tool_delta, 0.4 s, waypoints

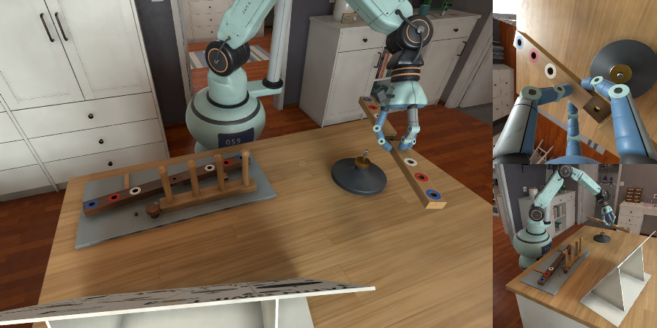R 371 378 540, 0 86 -51, 0 51 86, 24, tips 0 -13 141, 21 8 146, -23 9 146. Base. Camera 515, 0 63 78, 100 0 0

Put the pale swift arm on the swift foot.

R517500501503498501485t500502500i476496489m524496489
